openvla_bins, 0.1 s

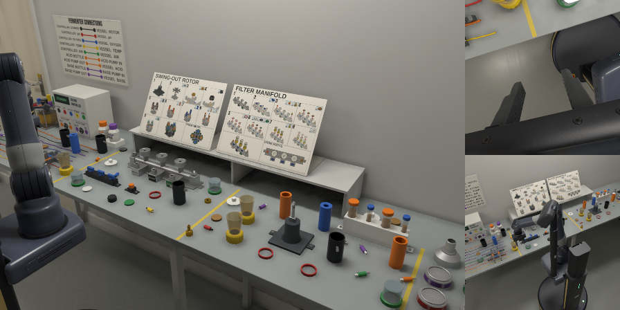R -815 -48 1616, 1 91 42, 84 22 -50, 52. Base. Camera 853, -1 -90 -43

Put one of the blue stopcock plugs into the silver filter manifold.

143 129 139 128 128 128 122 128 128 128
